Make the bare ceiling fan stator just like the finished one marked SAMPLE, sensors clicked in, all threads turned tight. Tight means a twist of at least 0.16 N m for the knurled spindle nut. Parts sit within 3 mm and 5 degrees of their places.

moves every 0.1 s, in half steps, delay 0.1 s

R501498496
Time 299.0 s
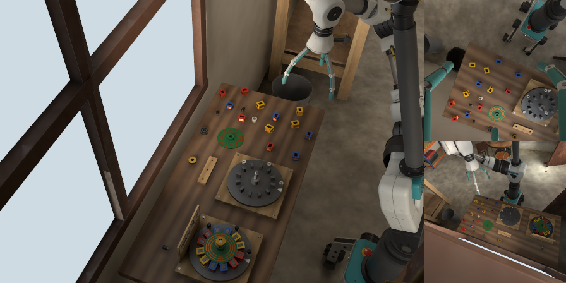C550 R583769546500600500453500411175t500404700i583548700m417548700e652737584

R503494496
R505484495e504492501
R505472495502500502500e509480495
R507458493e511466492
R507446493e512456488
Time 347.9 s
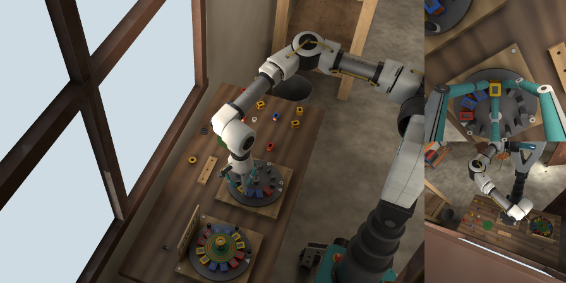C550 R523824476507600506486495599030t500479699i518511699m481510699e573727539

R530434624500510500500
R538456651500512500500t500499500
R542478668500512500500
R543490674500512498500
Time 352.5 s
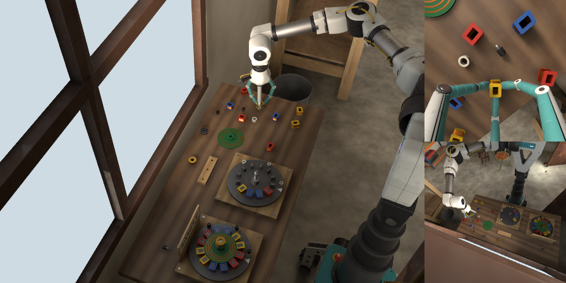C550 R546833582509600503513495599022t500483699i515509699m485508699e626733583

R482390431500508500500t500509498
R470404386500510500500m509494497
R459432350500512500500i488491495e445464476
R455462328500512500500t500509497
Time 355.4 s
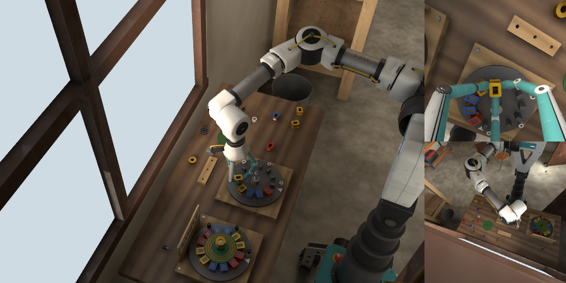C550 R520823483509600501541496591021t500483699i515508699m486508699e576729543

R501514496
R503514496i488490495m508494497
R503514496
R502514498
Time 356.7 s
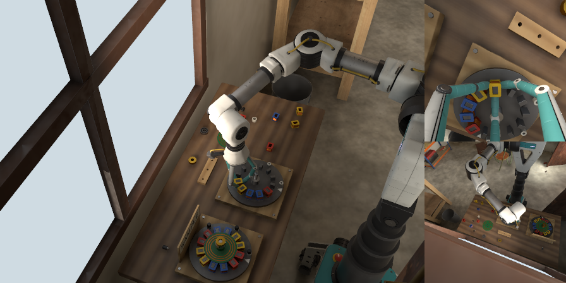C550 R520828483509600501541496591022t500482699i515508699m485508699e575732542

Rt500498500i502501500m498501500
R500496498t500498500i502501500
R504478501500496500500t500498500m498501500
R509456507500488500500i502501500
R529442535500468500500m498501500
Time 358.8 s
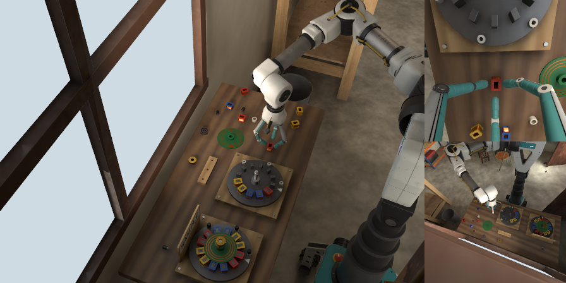C550 R552828527503600508440495580032t500477699i519511699m481511699e612727577

R498514500t500497500i503502500m497502500
R498526502500502500500m496502500
R498538502
R498538500
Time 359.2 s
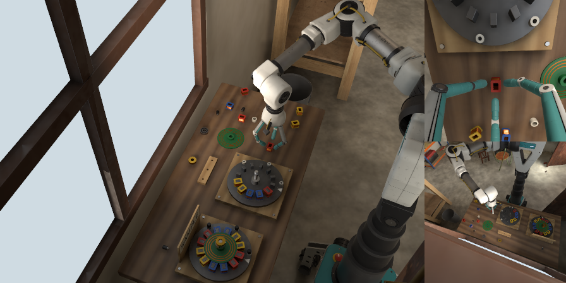C550 R552830527503600508440496580038t500475699i522512699m478512699e612728577

R500528498
hold
hold
hold
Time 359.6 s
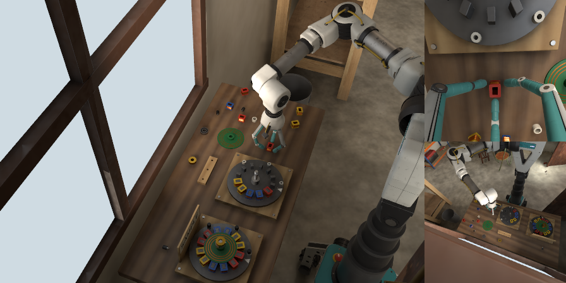C550 R551834527503600508440496580039t500474699i522513700m477513699e611731577

hold
R503500496t500502500i497499500m502499500
R503502496500498498500t500504500i496498500m504498500
Rt500504500i496498500
R500500498t500504500i496498500m504498500
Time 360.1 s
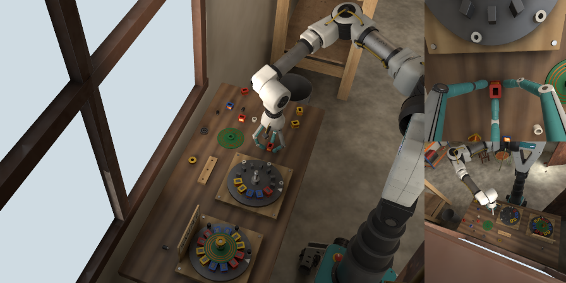C550 R552835527504600508440496580033t500477699i519511699m480511699e611731577

R500498498500500500500t500504500i496498500m504498500
Rt500504500i496498500
Rt500504500i496497500m504498500
Rt500502499i496497498m503498499
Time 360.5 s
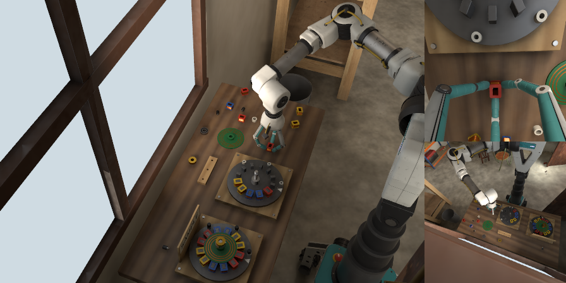C550 R552835527504600508440496580025t500482700i516510700m483510700e611731576

Rt500506498i491494496m509495497
R500494498t500508497i489493495m511494496
R500476498500504500500i490494496
R499454496500514500500
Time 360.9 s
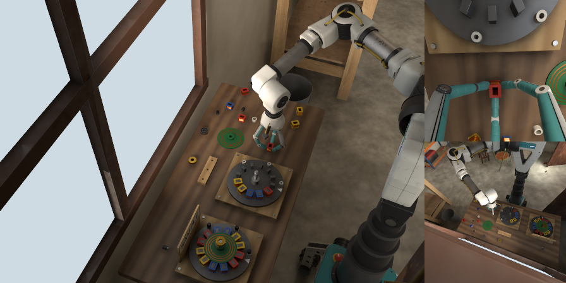C550 R552834527504600508440496580022t500482699i515509699m485509699e611731577

R494428489500538502500i490494497
R481410475500564502500e495462495
R455408447497596504500t500508498i489493497e461460474
R427420417498620502500i489493496
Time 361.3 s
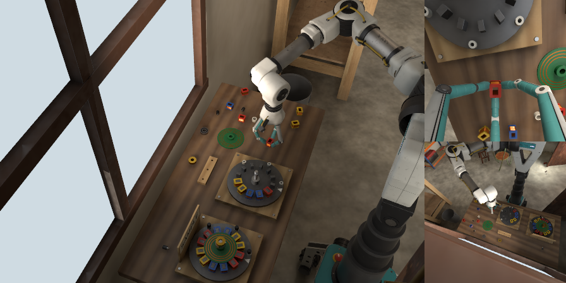C550 R550825526505600507457496590022t500482699i515509699m485509699e612728577

R403444389498636502500
R391466373500642500500
R392486371500640498500
R399498378500630498500e397512406
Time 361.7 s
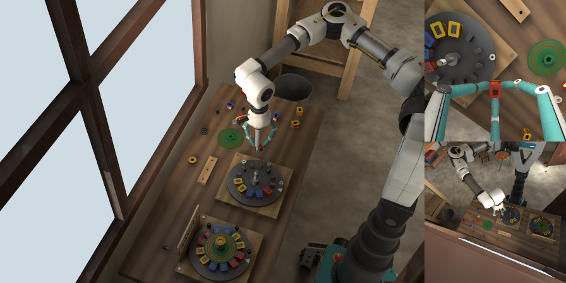C550 R534816507507600501533497594022t500483699i515509699m485509699e594724564

R416508397500610498500e417512417
R433516417500584498500
R454524441500554498500
R471530461
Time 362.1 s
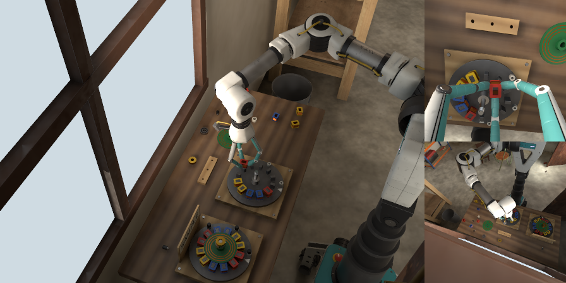C550 R523818493509600497575495566022t500483699i515509699m485509699e582726552

R485526480
R494516489500504502500
hold
hold
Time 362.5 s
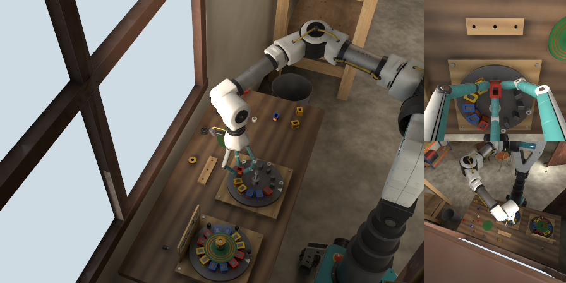C550 R521822491509600497578495562022t500483699i515509699m485509699e580728549

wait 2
R500498498500498500500i489492496m511494497
R500500498500496500500
R500504498
R500510498
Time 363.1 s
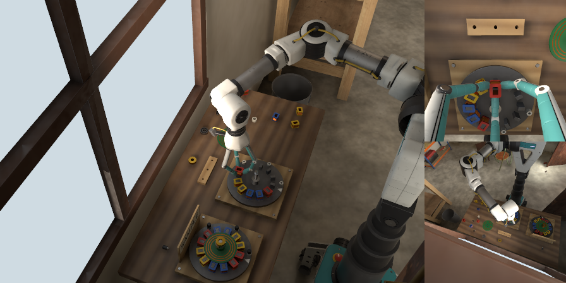C550 R521822491509600496578496563022t500482699i515509699m485509699e580729549

R500512498
R500514498
R503514496
R503516496
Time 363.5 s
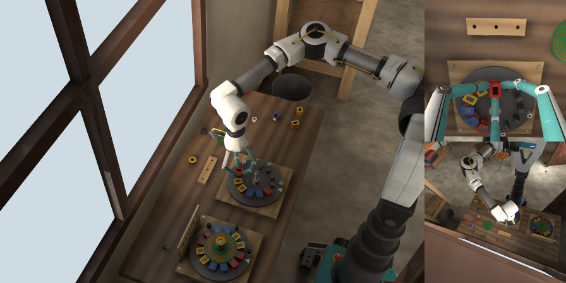C550 R521824491509600496577496563022t500482699i515509699m485509699e580730549

R503516496
R500514498
R500514498
hold
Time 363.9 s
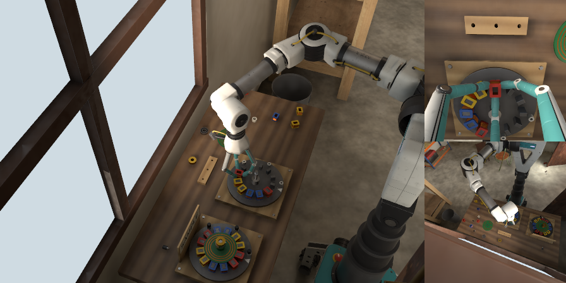C550 R521827491509600497577495563022t500482699i515509699m485508699e580731549

hold
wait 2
R500500498t500506498i491494497m508496497
R498500498t500502499i497498499m503498499
Rt500499500i501500500m499500500
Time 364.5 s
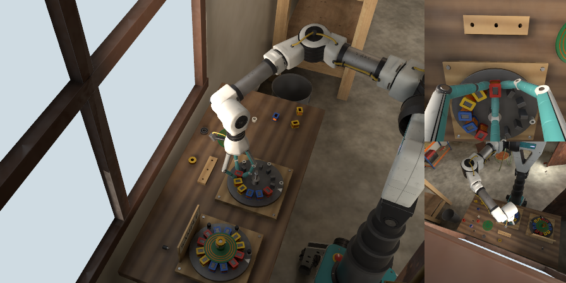C550 R521828491509600497577496563023t500482699i515509699m485509699e580732549

R498500498t500499500i501501500m499501500
Rt500498500i502501500m499501500
R500496500t500498500i502501500m499501500
R503482510502502500500t500498500m499501500
R506466529502506500500t500499500
R510462568502514502500t500501500
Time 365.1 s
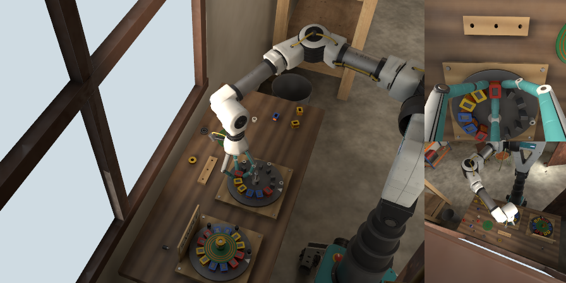C550 R520827491509600497577495563030t500478699i518511700m482511700e580731549

R514470609504524503500
R521484649506532503500
R522496665504536503500t500500501i501500500m499500500
R523502671503538505500t500499500
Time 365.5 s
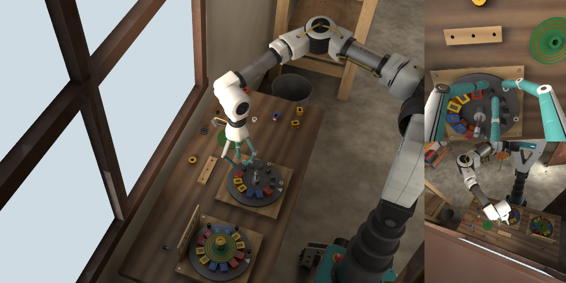C550 R522823508507600497584496553029t500480699i518511700m482511700e590728560

R523506673505538505500t500498500e585498571
R523508673505540505500e580498562
R523506671505540505500
R523506671503540505500
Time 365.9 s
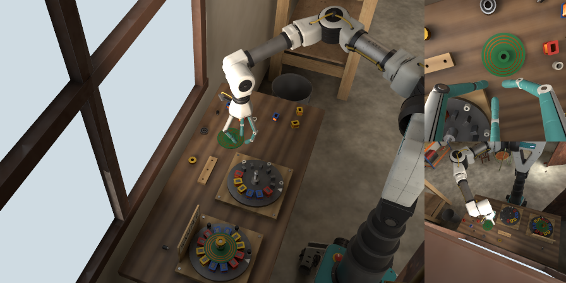C550 R525824534504600498594497535032t500478699i519511700m481511700e602728571

R524508669503538505500
R521508661503536505500
R519508646504532503500
R518510628504528503500
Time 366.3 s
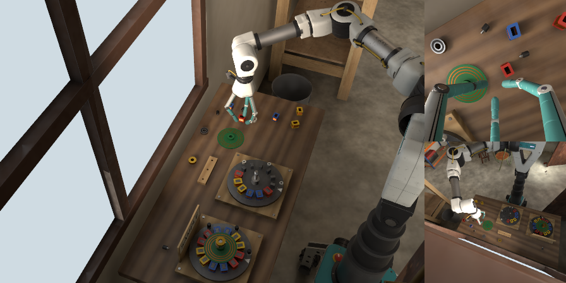C550 R527826557502600498598499518032t500478699i519511700m481511700e610729576

R515512605504522503500
R511518578
R507522552
R504518527
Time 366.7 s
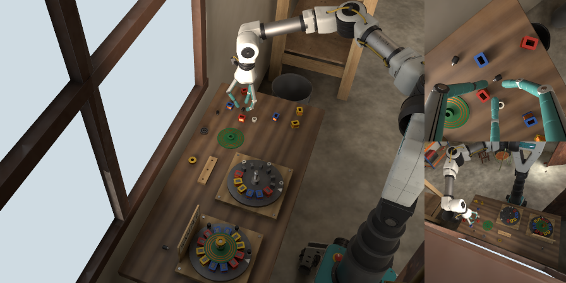C550 R529828575500600499600500505032t500478699i519511700m481511700e615732579

hold
R502502502
hold
hold
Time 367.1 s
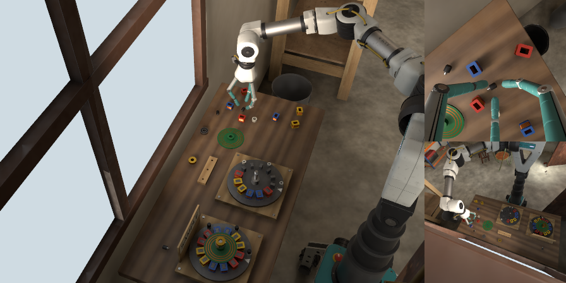C550 R529831579500600500600500504032t500478699i519511700m481511700e616733579

hold
R503510496500496500500t500502500i498499500m502499500
R503520496500492500500i496498499m504498499
R503530496t500507498i490495497m509495497
R501530496t500501500i499500500m501500500
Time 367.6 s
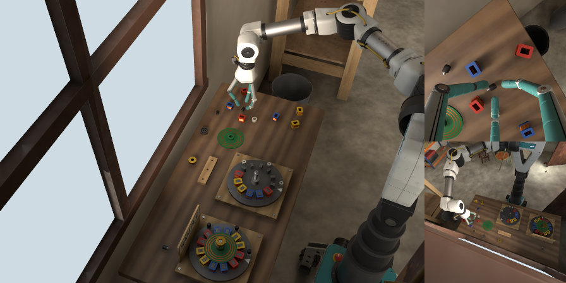C550 R530833579500600500600500506026t500479699i516509699m483509699e615735579

R501522496t500503499i496498499m504498499
Rt500498502i504502502m496502502
Rt500499501
Ri504502501
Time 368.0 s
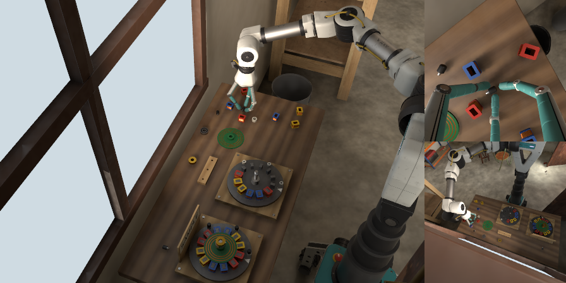C550 R530836579500600500600500507022t500482699i514508699m485508699e615736579

hold
R500498498
Rt500503500i497498500m503498500
R500500498500498500500t500505500i496498500m505497500
R500500498500496500500t500505500i496498500
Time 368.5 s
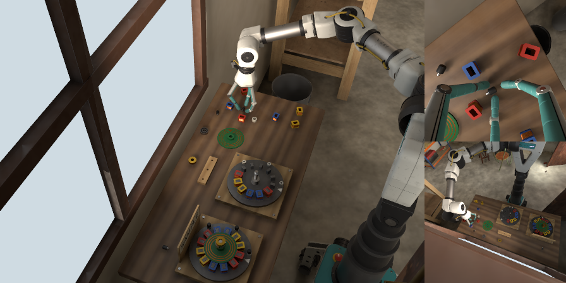C550 R529836579500600500600500507022t500483700i515509699m485509700e615736578

Rt500505500i496498500m505497500
Rt500505500i496498500m505497500
Rt500501500i496497500m501500500
Ri496497500
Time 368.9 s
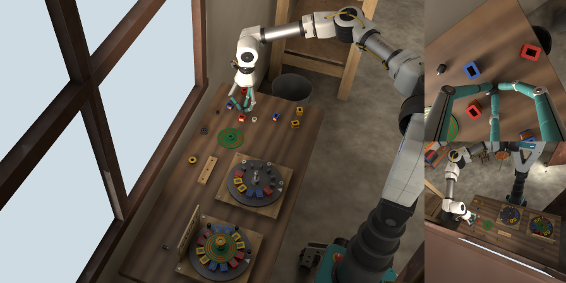C550 R529836579500600500600500509013t500487700i511506699m488507700e615736578

R502502498i496497500
Ri496498500
Ri495498500
Rt500504499i496498499m504497499
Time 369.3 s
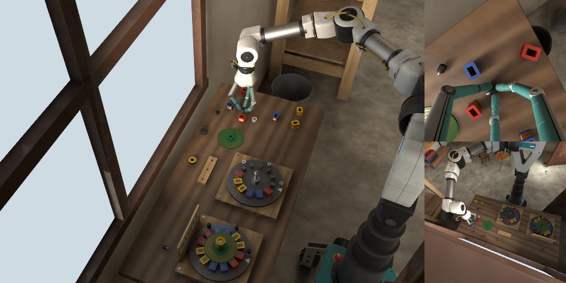C550 R529836579500600500600500509011t500487700i507503700m488507700e615736578

Rt500508497i492496496m510494496
Rt500508497
Rt500508498i493496497
Rt500507498
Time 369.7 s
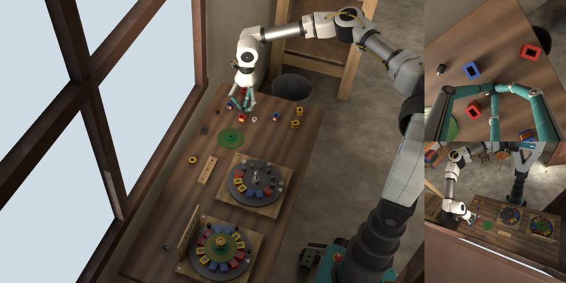C550 R529837579500600500600500509007t500489699i505503699m489507699e615736578

hold
R502496498
R502478498500496502500e504488503
R503456496499488504500
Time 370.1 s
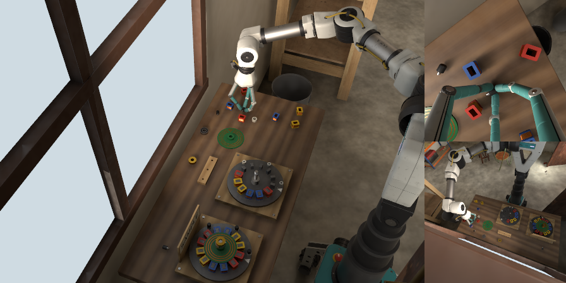C550 R529836579500600500600500509007t500489699i505503699m489507699e615736579

R506426489496468512500t500504499i495497498m507495498
R512406473493444519500
R523406437492418529500
R535414398491400537500t500506498i494497498m508494497
